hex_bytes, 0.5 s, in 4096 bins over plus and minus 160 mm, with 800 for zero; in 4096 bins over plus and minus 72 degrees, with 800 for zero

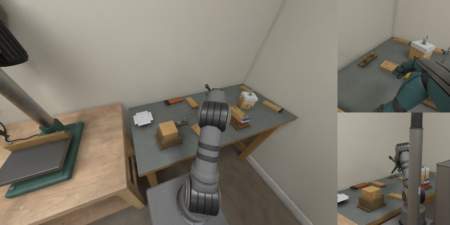R 313 496 664, -23 80 56, 93 0 38, 72, tips 13 -3 104, 18 82 105, 4 82 105. Base. Camera 631, 0 69 72, 100 0 0

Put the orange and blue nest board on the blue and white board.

8FC59AC678187FD7ED184800800800800800800800800800800800800
